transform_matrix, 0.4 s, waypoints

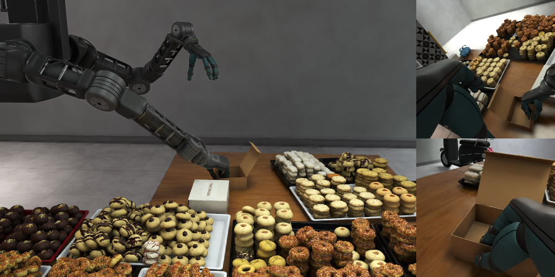R 671 25 793, -4 50 -87, 96 26 11, 2, tips 15 34 125, 21 51 126, 4 51 125, -13 49 122. L 589 172 1152, 3 -17 -99, -82 55 -12, 96, tips 15 12 123, 21 -106 124, 4 -106 125, -13 -107 122. Base. Camera 808 -1523 1377, -11 96 -27, 99 11 -1
right matrix: -0.279 0.960 -0.037 0.671 0.829 0.260 0.496 0.025 0.485 0.108 -0.868 0.793; gripper: 0.002; thumb: 0.015 0.034 0.125; index: 0.021 0.051 0.126; middle: 0.004 0.051 0.125; ring: -0.013 0.049 0.122
left matrix: -0.566 -0.824 0.029 0.589 -0.815 0.554 -0.167 0.172 0.121 -0.118 -0.986 1.152; gripper: 0.096; thumb: 0.015 0.012 0.123; index: 0.021 -0.106 0.124; middle: 0.004 -0.106 0.125; ring: -0.013 -0.107 0.122
base: 0.000 0.000 0.000

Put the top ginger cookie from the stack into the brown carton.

right gripper: 0.022; thumb: 0.015 0.028 0.124; index: 0.021 0.065 0.126; middle: 0.004 0.064 0.125; ring: -0.013 0.066 0.122
